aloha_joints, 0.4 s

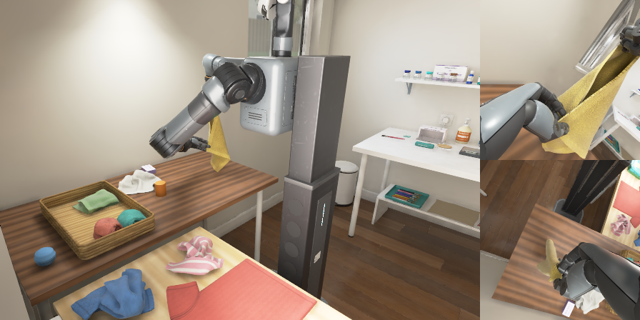R joints 76 55 -65 125 84 -94 -78, 506 -88 1093, 67 -22 -71, -68 21 -71, 0, tips 17 41 121, 24 56 124, 6 56 123, -13 53 121. L joints 33 35 -49 84 123 -40 -5, 508 -58 905, -50 -80 -34, -85 53 -1, 12, tips 17 -32 124, 25 -61 125, 6 -60 125, -14 -60 121. Torso joints 723. Base. Camera -560 910 1378, 61 -70 -36, -75 -66 2
[0.581, 0.610, -0.853, 1.469, 2.139, -0.707, -0.089, 0.12, 0.017, -0.032, 0.124, 0.025, -0.061, 0.125, 0.006, -0.060, 0.125, -0.014, -0.060, 0.121, 1.329, 0.965, -1.141, 2.180, 1.464, -1.640, -1.362, 0.00, 0.017, 0.041, 0.121, 0.024, 0.056, 0.124, 0.006, 0.056, 0.123, -0.013, 0.053, 0.121, 0.723, 0.000, 0.000, 0.000]

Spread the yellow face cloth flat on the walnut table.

[0.589, 0.601, -0.854, 1.454, 2.137, -0.710, -0.088, 0.00, 0.017, -0.039, 0.124, 0.025, -0.055, 0.124, 0.006, -0.052, 0.125, -0.014, -0.053, 0.121, 1.329, 0.965, -1.141, 2.180, 1.465, -1.640, -1.362, 0.00, 0.018, 0.048, 0.119, 0.024, 0.050, 0.122, 0.006, 0.056, 0.123, -0.013, 0.053, 0.121, 0.723, 0.000, 0.000, 0.000]
